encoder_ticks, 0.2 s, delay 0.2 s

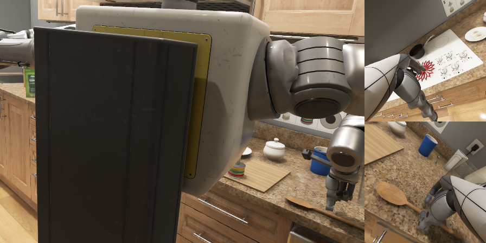R joints 55 84 -79 133 -147 64 -87, 458 -329 27, 0 0 -100, 98 -20 0, 12, tips 16 31 122, 18 71 124, 7 47 81, -11 44 71. L joints -4 84 21 134 73 -79 41, 489 466 276, 0 0 -100, -100 0 0, 104, tips 9 10 133, 25 -112 135, 6 -113 135, -11 -113 131. Torso joints 814. Base. Camera -424 -264 424, 87 43 -25, 46 -88 10
2679,3003,1148,3559,374,2782,1057,12,16,31,122,18,71,124,7,47,81,-11,44,71,2008,3003,2286,3567,2884,1152,2516,104,9,10,133,25,-112,135,6,-113,135,-11,-113,131,814,0,0,2048

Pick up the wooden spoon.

2648,2976,1140,3539,329,2779,1074,12,16,31,122,18,70,124,7,47,81,-11,44,72,2008,3004,2287,3567,2884,1152,2516,104,9,10,133,25,-112,135,6,-113,135,-11,-113,131,814,0,0,2048
